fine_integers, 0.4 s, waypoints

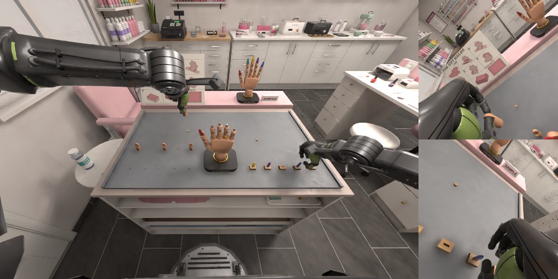R 435 -398 63, -1 0 -100, 100 -10 -1, 8, tips 17 30 106, 18 64 108, 6 43 74, -10 40 66, -21 39 59. L 526 80 266, 18 10 -98, -98 -2 -18, 0, tips 18 -36 106, 19 -55 108, 6 -45 63, -10 -42 56, -22 -42 51. Base. Head -1 46. Camera 103 -3 543, 70 -1 -72, -2 -100 0
43535,-39785,6267,-23273,-21065,92,847,1719,3011,10615,1759,6409,10767,643,4308,7395,-979,4014,6578,-2103,3876,5932,52562,8010,26621,-21083,20502,-858,0,1753,-3577,10605,1873,-5474,10776,623,-4536,6265,-1035,-4210,5626,-2190,-4170,5082,0,0,0,-163,7987

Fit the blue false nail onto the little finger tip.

43534,-39765,6228,-23270,-21071,104,896,1714,3005,10615,1732,6376,10760,640,4319,7418,-987,4077,6507,-2074,3865,5927,49639,-7439,27129,-20909,20218,-65,0,1849,-4263,10278,1981,-4893,10509,623,-4548,6273,-1056,-4230,5615,-2127,-4087,5129,11,-8,1,-192,7988
